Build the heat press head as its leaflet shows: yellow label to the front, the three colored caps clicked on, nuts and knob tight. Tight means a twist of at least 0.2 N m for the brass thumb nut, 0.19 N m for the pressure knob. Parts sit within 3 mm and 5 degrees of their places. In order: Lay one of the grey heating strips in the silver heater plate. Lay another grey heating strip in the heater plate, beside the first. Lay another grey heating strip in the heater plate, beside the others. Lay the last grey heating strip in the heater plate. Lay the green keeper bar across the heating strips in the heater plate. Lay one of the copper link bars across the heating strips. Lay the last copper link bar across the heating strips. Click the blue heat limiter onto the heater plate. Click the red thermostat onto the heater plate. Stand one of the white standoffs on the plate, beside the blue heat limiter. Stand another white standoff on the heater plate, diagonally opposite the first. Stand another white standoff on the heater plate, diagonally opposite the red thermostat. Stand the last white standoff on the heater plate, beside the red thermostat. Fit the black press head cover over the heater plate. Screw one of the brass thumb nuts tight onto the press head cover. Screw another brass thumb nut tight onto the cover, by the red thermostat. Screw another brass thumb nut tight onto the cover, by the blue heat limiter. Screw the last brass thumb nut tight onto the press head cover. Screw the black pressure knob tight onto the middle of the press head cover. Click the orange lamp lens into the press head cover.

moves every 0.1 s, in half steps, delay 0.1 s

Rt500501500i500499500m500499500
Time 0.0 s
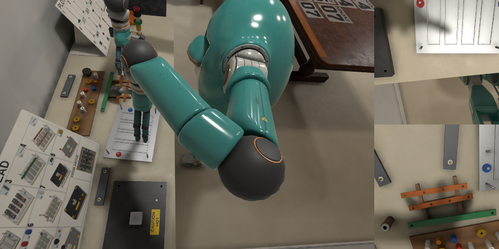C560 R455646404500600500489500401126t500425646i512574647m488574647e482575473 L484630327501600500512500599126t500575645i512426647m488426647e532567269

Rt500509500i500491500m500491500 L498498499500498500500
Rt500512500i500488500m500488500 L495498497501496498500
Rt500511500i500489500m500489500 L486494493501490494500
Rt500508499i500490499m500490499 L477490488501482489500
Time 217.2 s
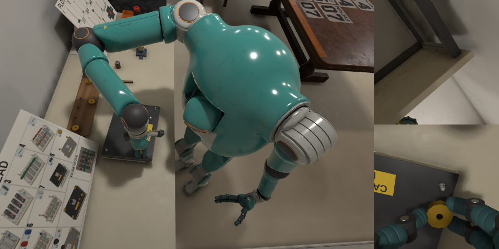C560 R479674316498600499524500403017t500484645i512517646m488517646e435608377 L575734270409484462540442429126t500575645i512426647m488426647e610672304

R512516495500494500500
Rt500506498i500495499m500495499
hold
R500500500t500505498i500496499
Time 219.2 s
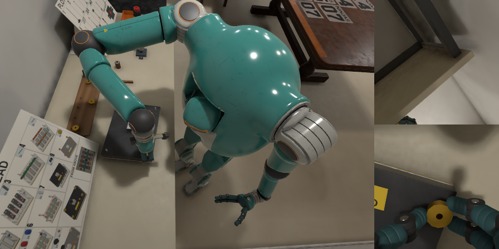C560 R482678316498600499528500404017t500483645i512518646m488518646e436608373 L575734270409484462540442429126t500575645i512426647m488426647e610672304

R500512500
R500514500i500496499
R500514500m500496499
Rt500505498
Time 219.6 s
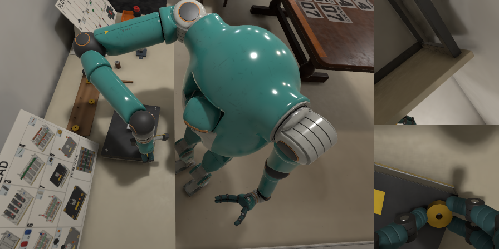C560 R482681316498600499528500404017t500483645i512517646m488517646e436610373 L575734270409484462540442429126t500575645i512426647m488426647e610672304

Rt500506498
Rt500508498i500495499m500495499
Rt500509497i500494499m500494499
R500504500500504500500t500510496i500494498m500494498
R500504500500518500500t500509496
R500504500500538500500t500508497i500495498m500495498
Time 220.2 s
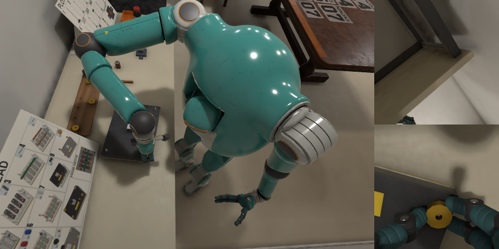C560 R482681316498600499526500403016t500483645i512517646m488517646e436610373 L575734270409484462540442429126t500575645i512426647m488426647e610672304

R500502500500570500500t500507498i500496499m500496499
R500502500500598500500t500509497i500495499m500494499
R499502497502612501500t500510496i500494498m500493498
R499504497502614501500
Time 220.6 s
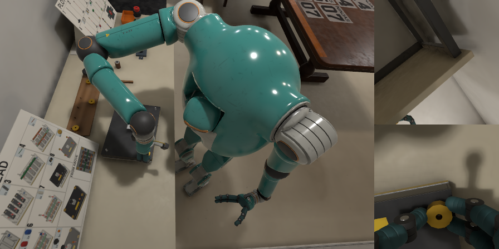C560 R482681316499600500470500405016t500483645i512517646m488517646e437613374 L575734270409484462540442429126t500575645i512426647m488426647e610672304

R498504499499614502500m500494498
R498502499499616502500t500509497i500495499m500495499
R496502498502616501500
R496502498502614501500
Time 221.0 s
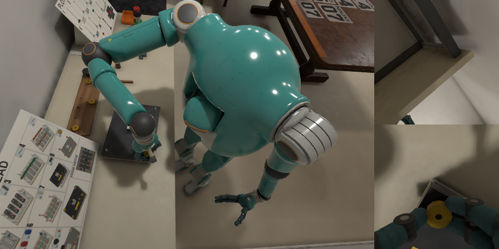C560 R483681315499600501408500460016t500483645i512517646m488517646e438619375 L575734270409484462540442429126t500575645i512426647m488426647e610672304

R496502500501614503500
R496502500499614502500
R495502502500616500500t500508497i500496499m500496499
R495502502502616501500i500497499
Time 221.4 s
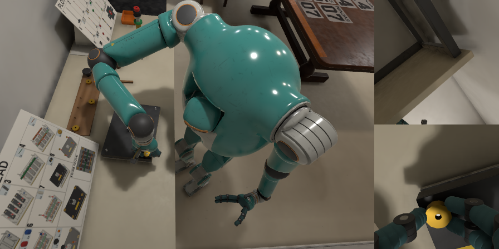C560 R482681315501600501409500541016t500483645i512516646m488516646e440626376 L575734270409484462540442429126t500575645i512426647m488426647e610672304

R496504503502614501500t500507498m500497499e509520509
R496502503501614503500i500498499
R496502503501616503500e503510508
R496502503502616501500m500498499e498502508
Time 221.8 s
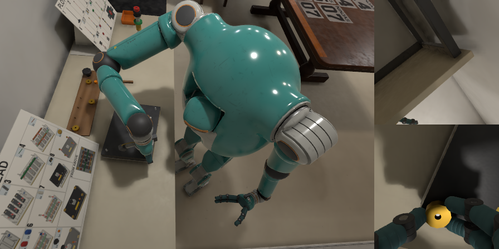C560 R482681315502600501470500596017t500482645i512516646m488516646e443631378 L575734270409484462540442429126t500575645i512426647m488426647e610672304

R495502504500614500500t500507498e498500508
R497502505500614500500e500502509
R497502505502616501500m500497499
R499502506502616501500e506514505
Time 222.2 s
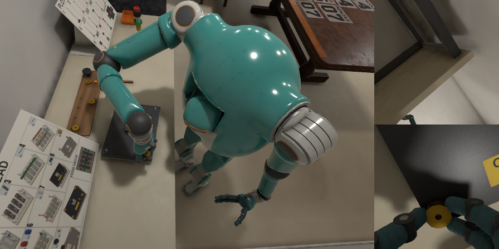C560 R482681315502600499561500579017t500483645i512517646m488517646e443633380 L575734270409484462540442429126t500575645i512426647m488426647e610672304

R500502504502614501500e504510505
R500502504502614501500
R500502504500614500500e505512503
R503502504500612500500e502506501
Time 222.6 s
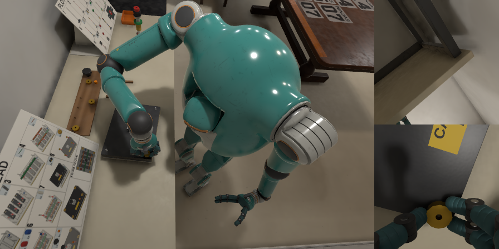C560 R481681315500600498600500507017t500483645i512517646m488517646e444635381 L575734270409484462540442429126t500575645i512426647m488426647e610672304

R503500504500600500500e498498499
R503500504500582500500
R502502501500548500500
hold
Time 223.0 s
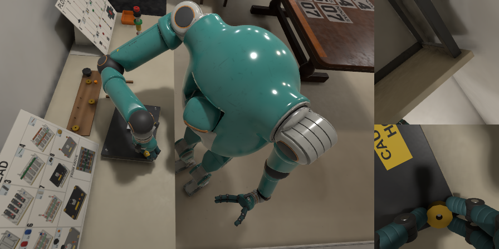C560 R482681315499600498588500452017t500483645i512517646m488518646e445636381 L575734270409484462540442429126t500575645i512426647m488426647e610672304

hold
hold
R502502501501498498500t500503499i500498500m500498500
R502502501501492498500t500501500i500500501m500500501
R502502501500478500500t500498500i500502500m500502500
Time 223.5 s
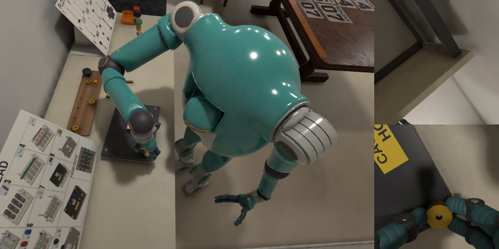C560 R482681315499600498587499450017t500483645i512517646m488518646e445637381 L575734270409484462540442429126t500575645i512426647m488426647e610672304

R502502501500460500500t500497500i500503500m500503500
R500500500500430500500t500496499i500504499m500504499
R498498499500402500500t500497500i500502500
R496498498500390500500t500498500i500501500m500501500e480454492
